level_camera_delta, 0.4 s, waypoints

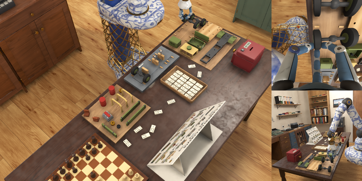R 256 1291 1588, 0 100 -1, 32 -1 -95, 16, tips 0 -16 146, 16 11 146, -10 7 145. Base. Camera 1398, -5 80 60, 100 6 0

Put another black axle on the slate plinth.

R461448449499500499485t500511495i487489492m507496496 B500500500
